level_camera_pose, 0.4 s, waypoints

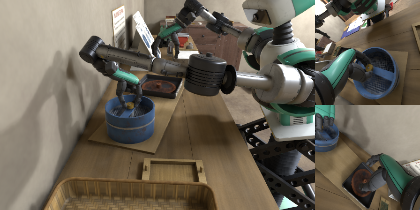R 43 273 962, 1 100 0, -100 1 2, 70, tips 15 4 124, 23 89 125, 7 89 125, -10 40 66, -21 39 59. L -89 369 689, -1 100 0, -88 -1 -48, 18, tips 15 -30 124, 24 -64 126, 6 -63 124, -10 -43 56, -22 -41 51. Base. Camera 486, 1 48 88, 100 -2 0
R511568491501600500400501502070t500500500i500500500m500500500r500500500l500500500 L478592422499600500412499452018t500500500i500500500m500500500r500500500l500500500 B500500500

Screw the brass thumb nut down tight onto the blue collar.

L478592422499600500432499426022t500502500i500498500m500498500l501501501
